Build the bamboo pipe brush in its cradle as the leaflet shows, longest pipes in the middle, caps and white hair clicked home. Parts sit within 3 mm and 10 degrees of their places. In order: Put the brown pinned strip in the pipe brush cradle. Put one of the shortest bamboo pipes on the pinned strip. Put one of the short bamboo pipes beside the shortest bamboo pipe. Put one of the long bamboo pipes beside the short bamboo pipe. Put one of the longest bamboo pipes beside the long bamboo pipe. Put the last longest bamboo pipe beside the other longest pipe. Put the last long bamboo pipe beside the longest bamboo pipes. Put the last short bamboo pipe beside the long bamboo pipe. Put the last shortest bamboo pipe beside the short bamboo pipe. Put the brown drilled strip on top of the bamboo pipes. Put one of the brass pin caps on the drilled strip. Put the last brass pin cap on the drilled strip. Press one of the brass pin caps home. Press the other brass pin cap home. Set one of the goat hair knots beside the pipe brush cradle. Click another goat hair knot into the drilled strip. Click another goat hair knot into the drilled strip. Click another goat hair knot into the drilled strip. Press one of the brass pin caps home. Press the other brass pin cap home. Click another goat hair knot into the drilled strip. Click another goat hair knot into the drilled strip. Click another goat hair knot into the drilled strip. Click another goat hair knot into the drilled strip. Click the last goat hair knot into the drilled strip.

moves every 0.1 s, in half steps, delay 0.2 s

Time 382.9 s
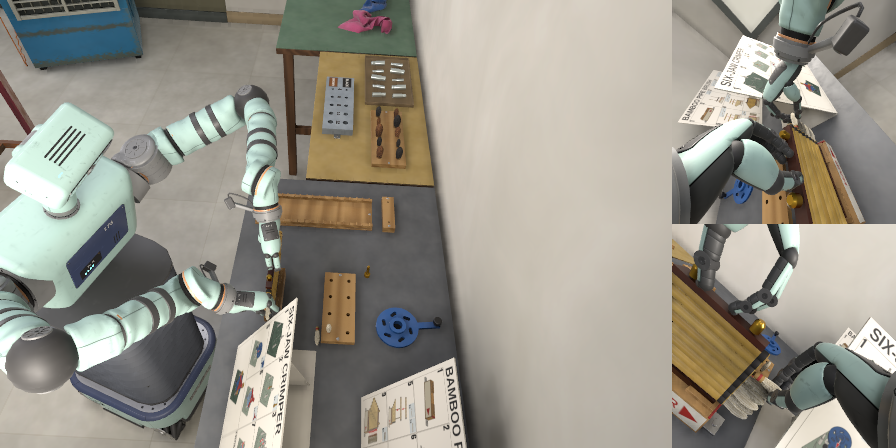C552 R473735368528596509596473496006t513528605i517547606m504547605e401664311 L473723396498600505468494595020t513477605i518445605m504444605e455680488

R496498510493512500500e510482534 Li502482502
Rt501515495m500496498
Lm499500500
R499498497 Li501482501
hold
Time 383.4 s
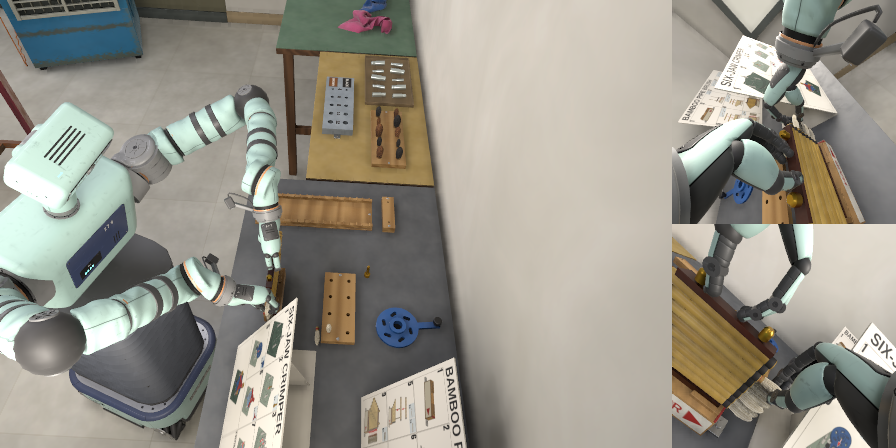C552 R473735371528596504596472492006t513528605i517547606m504547605e403661316 L473723396498600505468494595021t513477605i518444605m504444605e455680488

R499498497500502500500t502518493i500489495m500495497
R497498501498504499500t503527488i499483492m500492496 Lm501500500
R496498502498506499500t504531485i499480490m500491495
R497498505497506501500
R499498506m501490495
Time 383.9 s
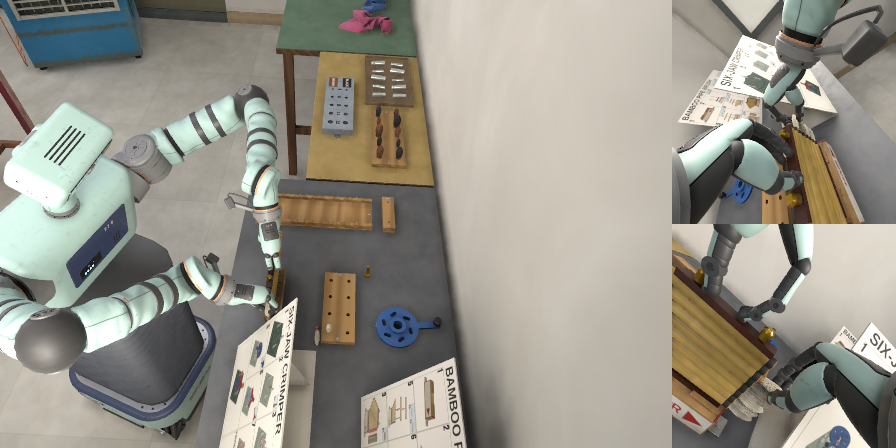C552 R472734371528596503596472490006t512529605i519547606m503547605e403661317 L473723396498600505468494595021t513477605i518444605m503444605e455680488

R500498507
R499498509
R497498512
R499498513
R499498513
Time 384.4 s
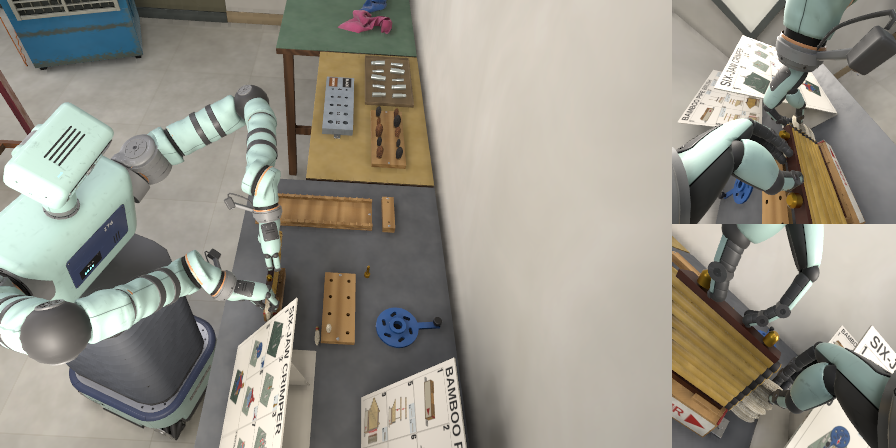C552 R472734372528596501595472488005t511529605i517547606m504547605e404660320 L473723396498600505468494595021t513477605i518444605m504444605e455680488

hold
Li501482503
hold
R498498508
R499498502
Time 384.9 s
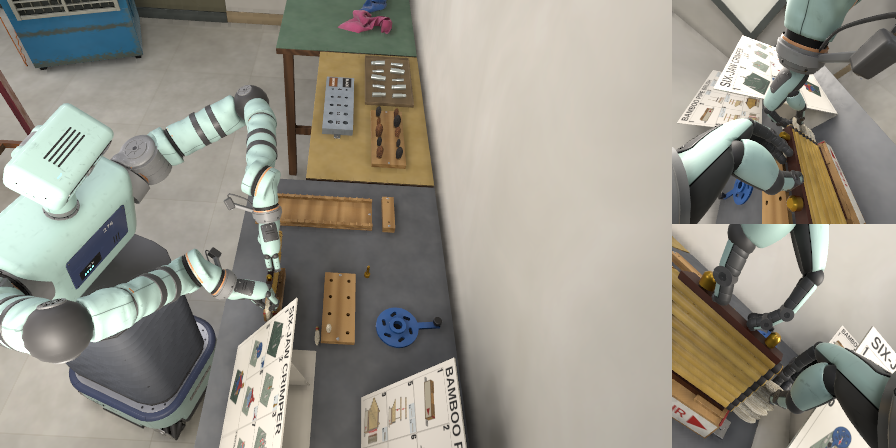C552 R472734373528596501595472488005t510530605i517547606m504548605e405660321 L472723396498600505468494595021t513477605i518444605m504444605e455680488

R499498495t508530486m500489494 Li501481501
R498498492
R499498490 Li501483500
hold
Li501486500
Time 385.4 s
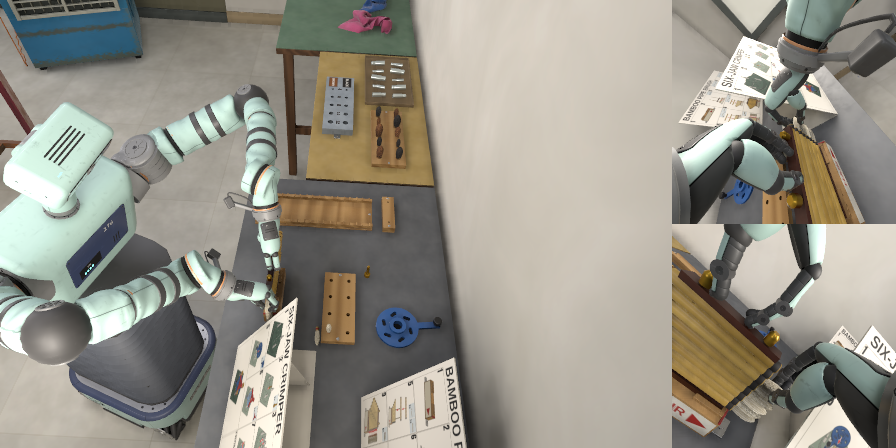C552 R472734372528596501595472488005t512529605i517547606m503547605e404660320 L472722396498600505468495595022t513477605i518442607m504444605e454680488

Li501487500
Li501488500
Rt504523490i499484493m501492496
Rt501508498i500494498m501497499 Li500489501
Rt500499500i501500500m500501500
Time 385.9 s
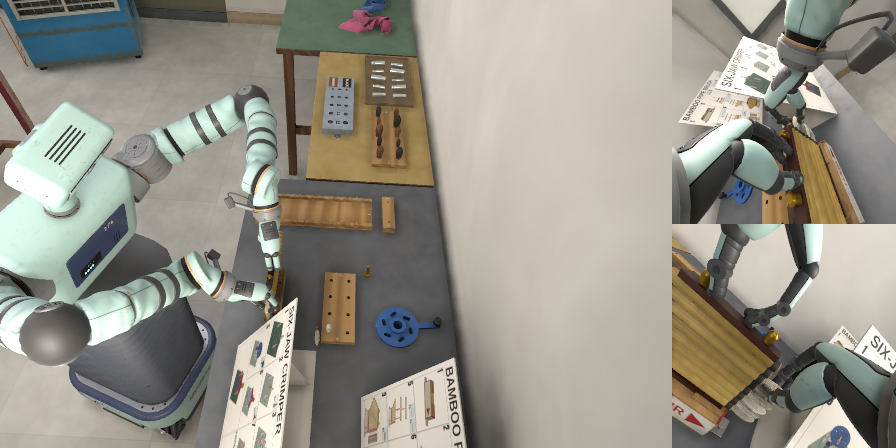C552 R472735372528596501595472488005t512529605i517547606m502547605e404661319 L472723396498600505469495595022t513477605i518441605m504444605e455680488

Rt500499500i501501500 Li500490502
Rt500499500i500502500m499502500
Rt500498500i500502500m500503500 Li500490502m499499501
Rt500495499i500506499m500506500 Li500490502
Rt500494499i500507499m501506500
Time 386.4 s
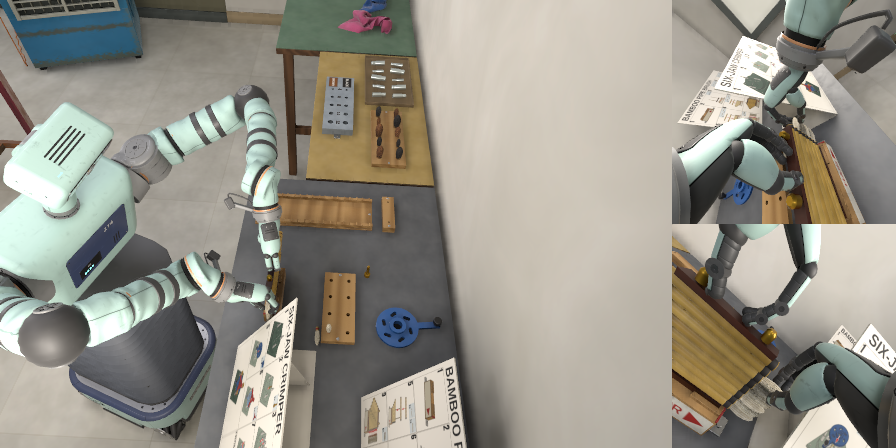C552 R472734371528596501595472488010t512527605i517550606m502549605e404660319 L472723396498600505469495595021t513477605i518442605m504445605e455680488

Rt500496499 Li501490502
Ri501503500 Li501491502m500498501
R498496499t501500500 L500510500m500498500
R492478498t500501500 L500490500
R485460493 L502470497503500502500i501492501
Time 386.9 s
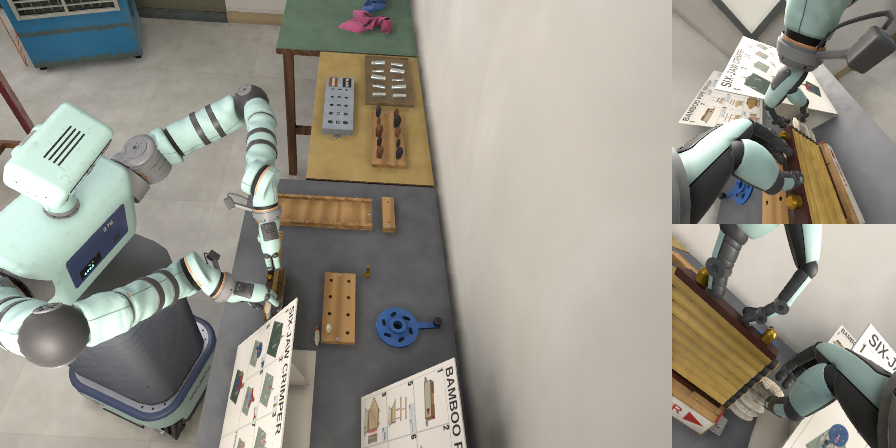C552 R472734371528596501595472488022t512522604i517557605m503555605e404660319 L472723396498600505469495595021t513477605i518443606m503444605e455680488

R466448479 L517462487495494509500i500499500m501500500
R443450463i500499500e446464462 L534470483486486515500i500507499
R432466447499498502500e437474445 L545488481483482520500i499508498m500501500
R431486432500496504500e434494431 L549504478481480523500i499507498
R440506421498492511500 L552512476481480523500
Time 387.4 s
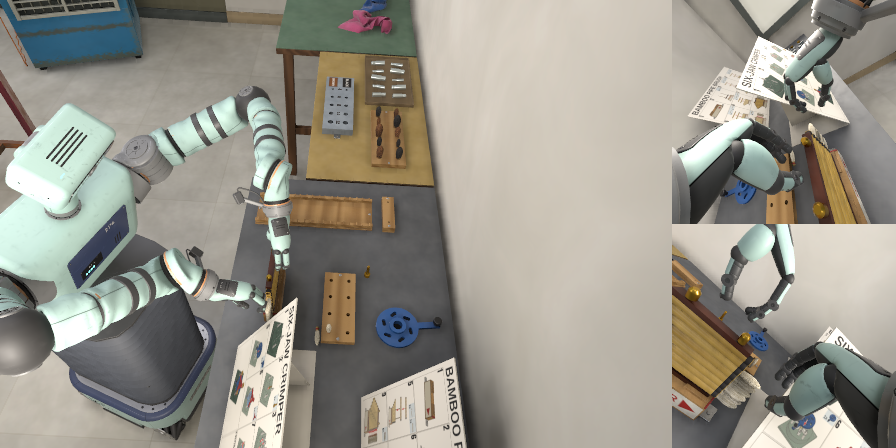C552 R464724366528596502595472488021t512523604i518556605m503556605e395653314 L478717393489599499463497593024t513477605i518439607m504443605e455679486

R451520416497486517500 L555514475479480522500i500501500
R462530413496480521500 L554512477479480522500
R466536414495476523500 L550512479479480522500
R470534418495476523500 L549516478480480521500
R474530428495478520500 L549520481480480521500
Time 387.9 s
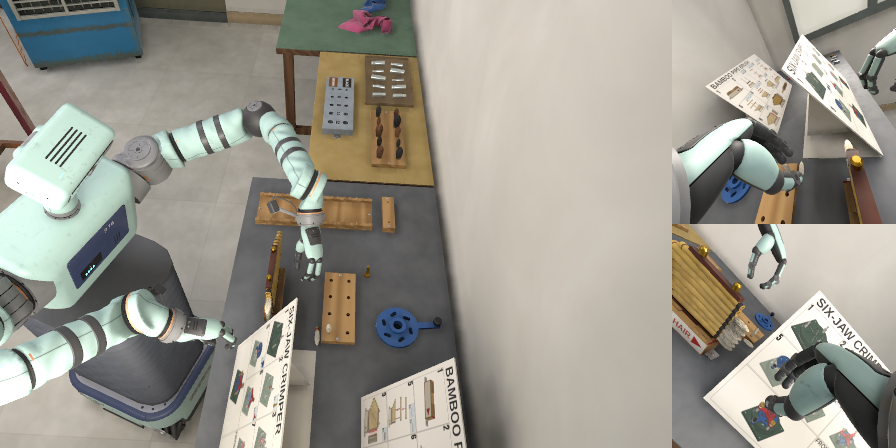C552 R450727346518598502598482499020t512523604i518556605m503556605e375656294 L491719387470593479448502585021t513477605i518444606m503444605e459686481

R481522444495484516500e475524475 L546532482479480522500e516540474
R487516464497490512500 L544546482479480522500e510546476
R493508481499494506500 L540562485479480522500e510560476
L534574486479480522500e507578476
L528584489480480521500e504588479
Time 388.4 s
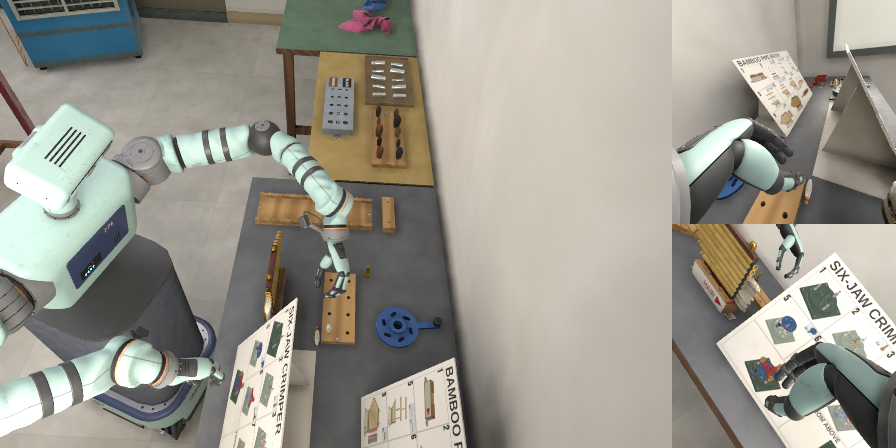C552 R444735328500600501598499517020t512523604i518556605m503556605e364663285 L506729380455577454431503573021t513477605i518444606m503444605e463696475

L524584491481482519500e499588476
L517566492486486515500e494576475
L509546494492490509500
L501524498495494504500
hold
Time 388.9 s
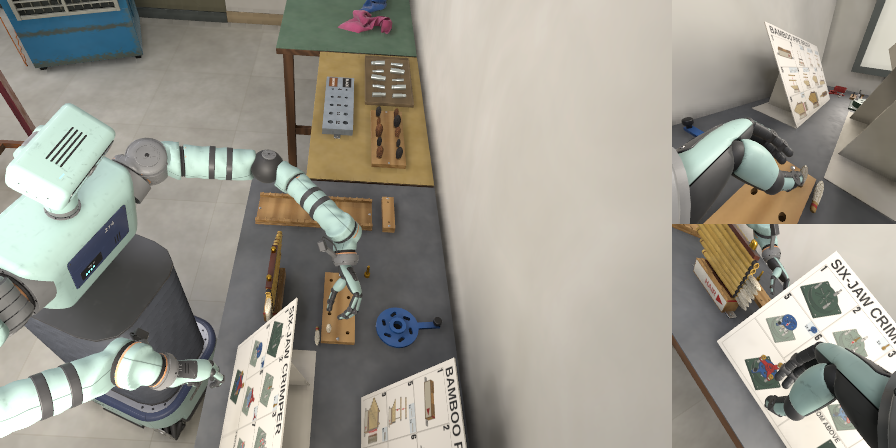C552 R444736328500600501598500518020t512523604i518556605m503556605e363663285 L513749376451560437421500561021t513477605i518444606m503444605e463717470

L497496501
hold
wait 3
R496498502
hold
hold
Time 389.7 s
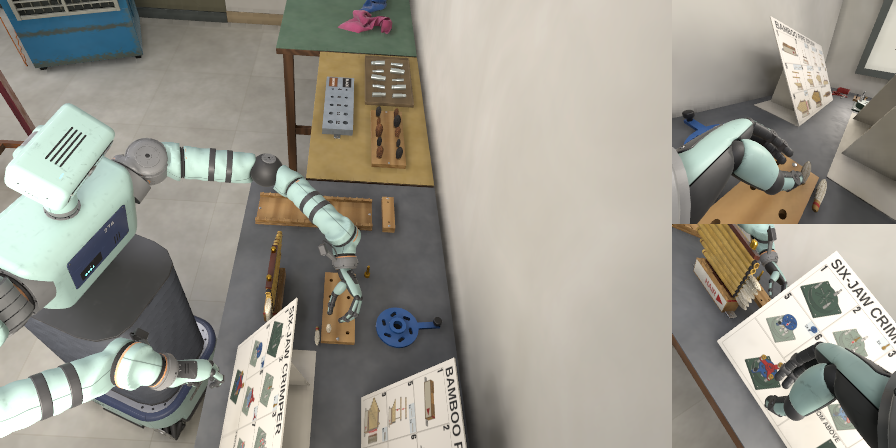C552 R444736328500600501598500518020t512523604i518556605m503556605e364663285 L513751376452558435420500560021t513477605i518444606m503444605e463720469

hold
L490508489
L481520477499502497500
L478522475
L480516479
L487508487
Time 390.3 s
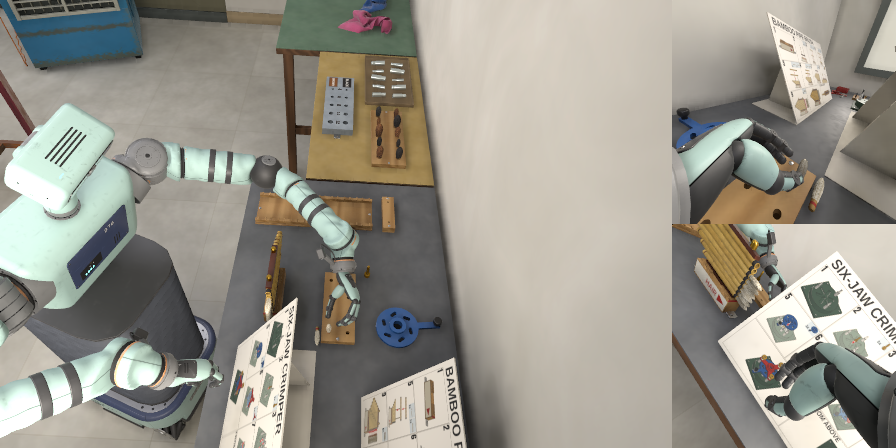C552 R443736328500600501598500518020t512523604i518556605m503556605e364663285 L512753373452559435420500560021t513477605i518444606m503444605e462722468

hold
hold
hold
Lt500494500i500506500m500505500
hold
Lt500494500i500506500m500505500
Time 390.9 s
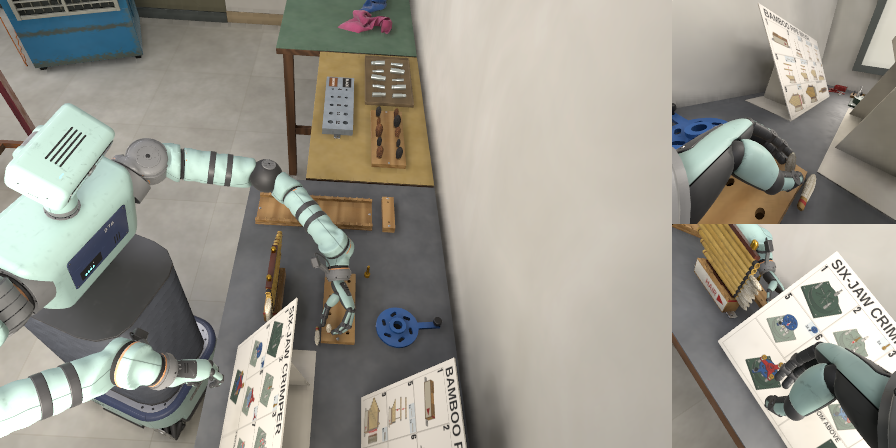C552 R443736328500600501598500518020t512523604i518556605m503556605e364663285 L509756370452559435420501560021t513477605i518444606m503444605e462723467

Lt500494500i500507500m500505500
Lt500494500i500506500m500505500
Lt500499499i500502499m500506499
Lt500494498i500505498m500501499
Lt501489496i499507497m501502498
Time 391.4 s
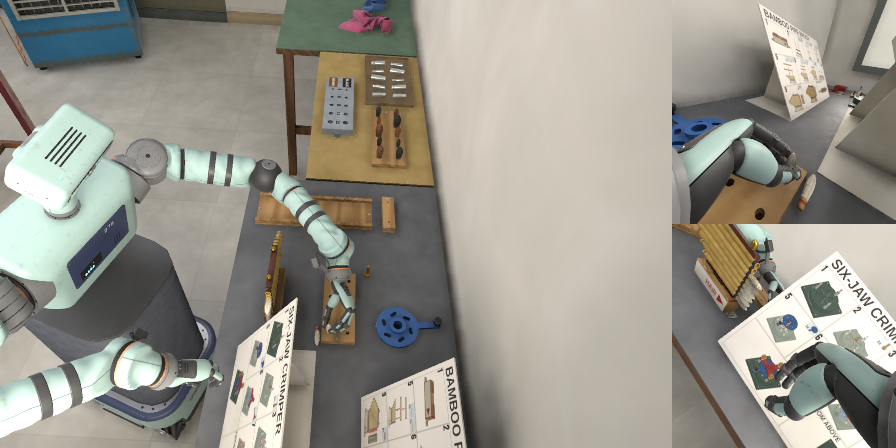C552 R443736328500600501598500518020t512523604i518556605m503556605e364663285 L509756370452559435420501560008t513471606i518451607m503451606e462723467

Lt501484495i499509497m501502498
Lt501485495m500504498
L497484501
L497462501
L493436503505498499500
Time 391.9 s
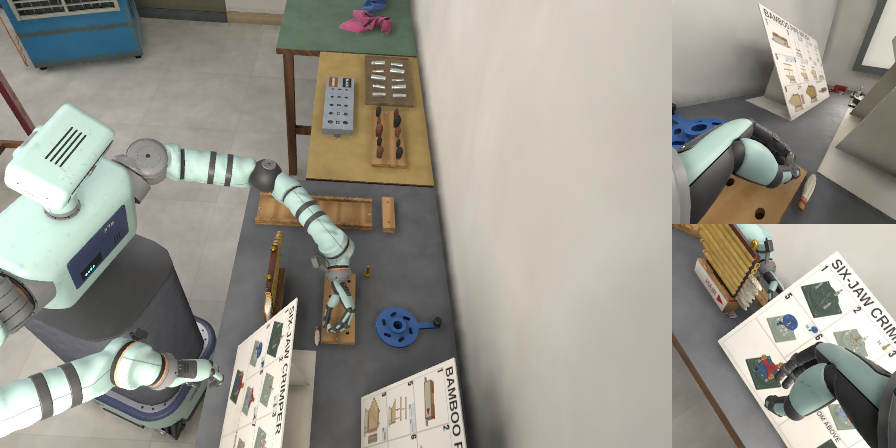C552 R443736328500600501598500518020t512523604i518556605m503556605e364663285 L509756370452559435420501560005t513469605i517452606m503451605e462723467

L485416505515496495500
L475408506523494489500e507396519
L470412507530492486500e503386511
R497496501 L470414507532490487500e495390501
L470416507532490487500
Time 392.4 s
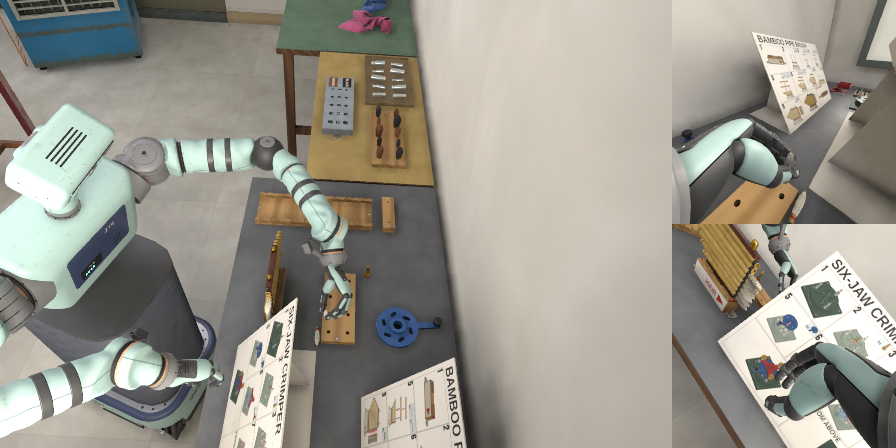C552 R443736328500600501598500518020t512523604i518556605m503556605e363663285 L506737371458570442418498557005t513469605i517452606m503451605e464706471

L467420508533492485500
L462430509533492485500
L453438508533490485500
L444448510533490485500
L436458512534490486500
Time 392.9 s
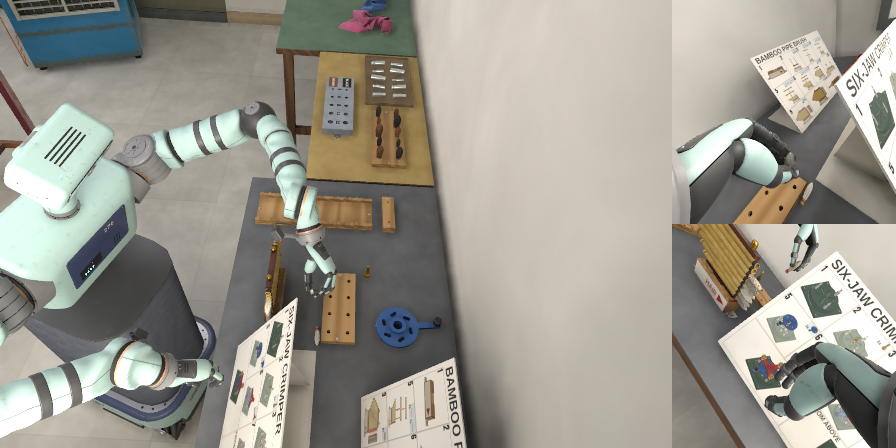C552 R443736328500600501598500518020t512523604i518556605m503556605e364663285 L497717374474589462412495548005t513469605i517453606m503451605e460679472

L428470514533490488500
L419482514533492488500e473440472
L412492517534492486500
L410500517534492486500
L408506516533490488500
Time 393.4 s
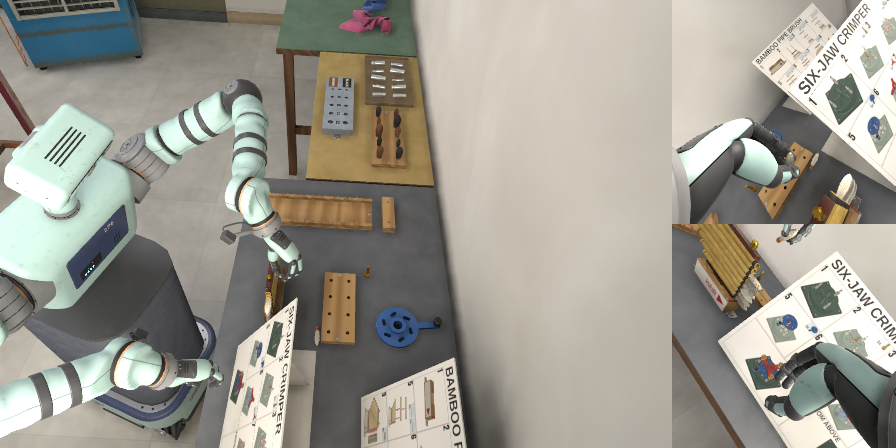C552 R443736328500600501598500518020t512523604i518556605m503556605e364663285 L482710378489598486408495538005t513469605i517453606m503451605e453661468

L415526516533490488500
L425554515532492489500
L444580510526494492500
L468594506518496494500
L482602506512498496500
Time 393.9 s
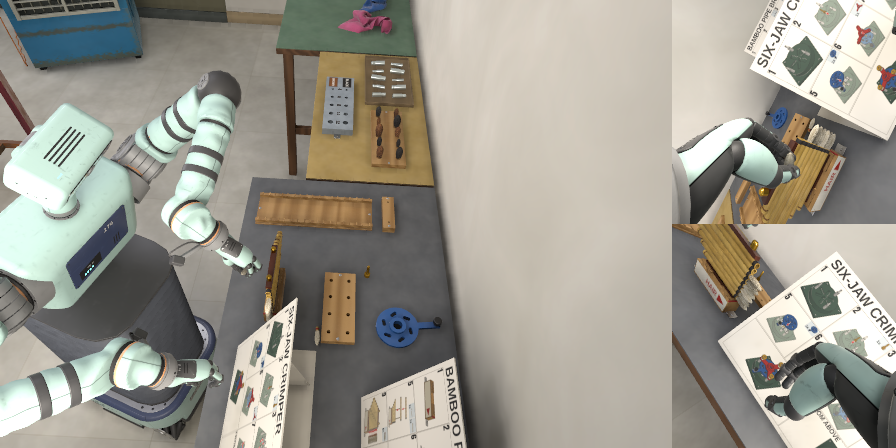C552 R443736328500600501598500518020t512523604i518556605m503556605e364663285 L458719384504598518404499528005t513469605i517453606m503451605e444648455

L490604505508498498500
L492602505507498497500
L492598505507498497500
L492584502505498499500
L493564500
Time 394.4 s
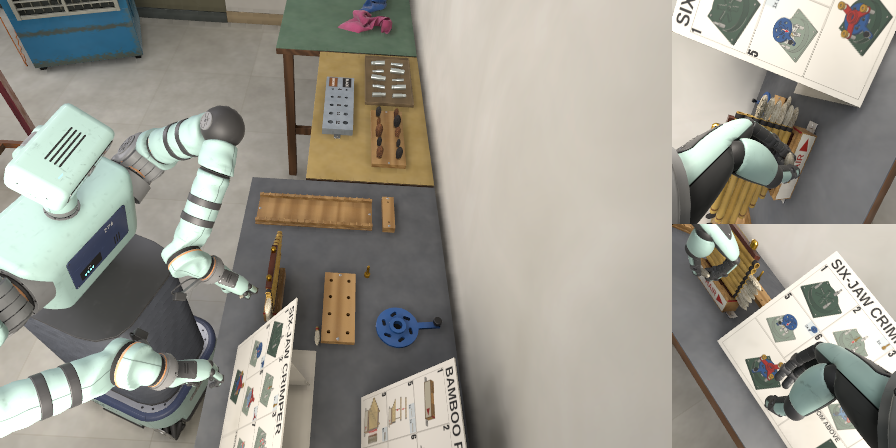C552 R443736328500600501598500518020t512523604i518556605m503556605e364663285 L455744385507596527403500525005t513469605i517453606m503451605e448656436

L497546498501500498500
L497530498
L497516498
hold
hold
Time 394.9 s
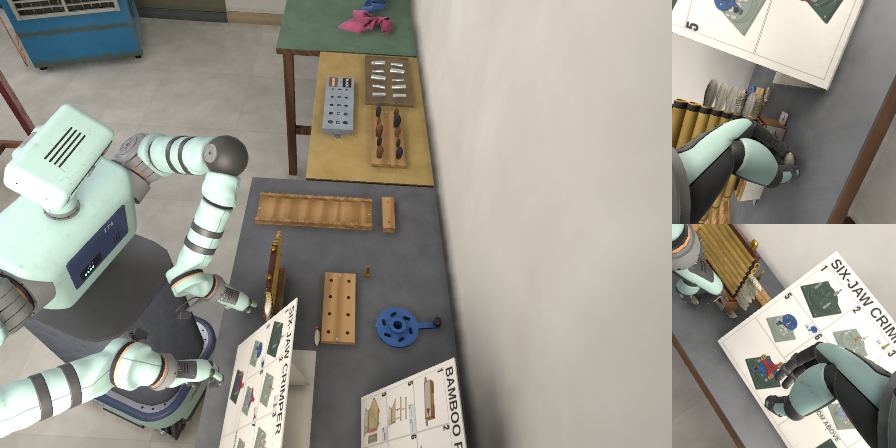C552 R443736328500600501598500518020t512523604i518556605m503556605e364663285 L454762385508595531403500524005t513469605i517453606m503451605e450667425

hold
hold
Rt500498500i500502500m501502500 Lt500490497i500507498m501503499
Lt500497499i500502499m500501499
Rm500502500 Lt500501500i500499500m500499500
Lt500501500i500498500
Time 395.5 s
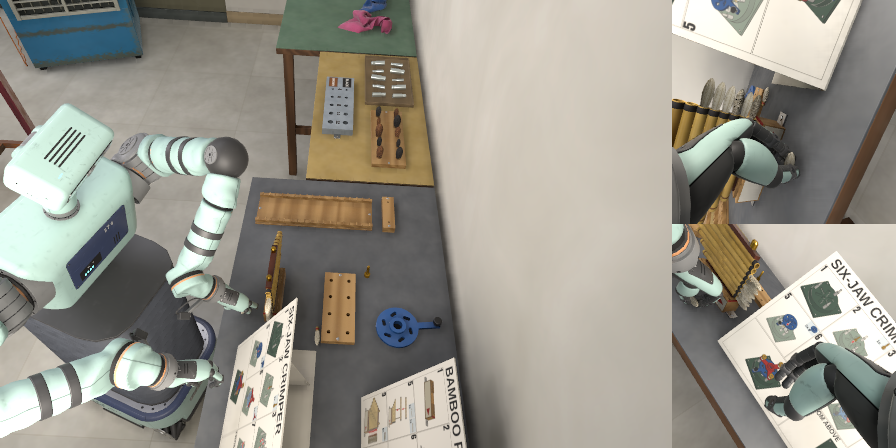C552 R443736328500600501598500518022t512522604i518557605m503556605e364663285 L454762384508595530403500524005t512469605i518452606m503451605e450667424

Lt500501500i500498500m500498500
Lt500502500i500497500m500497500
Lt500506500i500493500m500494500
Li500491499m500494500
Li500491499m500497500
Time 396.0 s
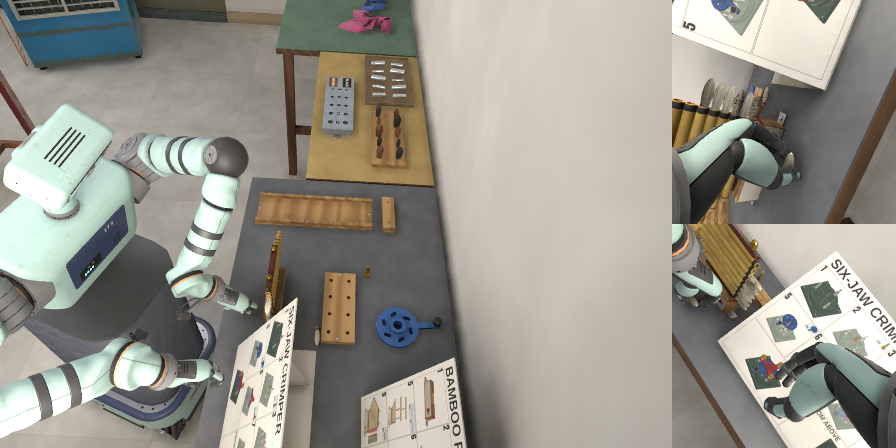C552 R443736328500600501598500518024t512521604i518558605m503558605e364663285 L454762384508595530403500524011t512472605i518450605m503448605e450667424

Li500495500
L499494502i500500501m501500500
L499474502
L500452504499502502500i500503500
L500428507496510502500
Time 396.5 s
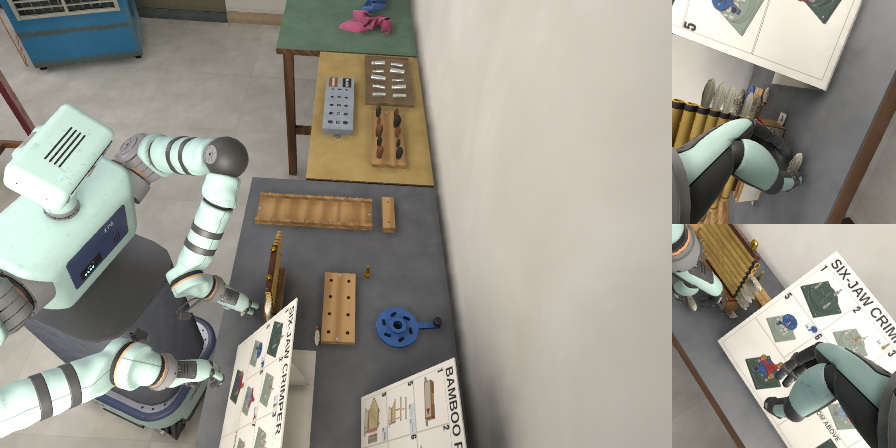C552 R443736328500600501598500518024t512521604i518558605m503558605e364663285 L454762384508595531403500524022t512477605i518442605m503444605e450667424

R499498506 L502412513497518505500e504460578
R501502524500506500500 L504408516496526507500
R506506544500510500500 L506410520495532509500
R510512567500514500500 L506412520494534510500
R513516583502518501500 L506414520494534510500
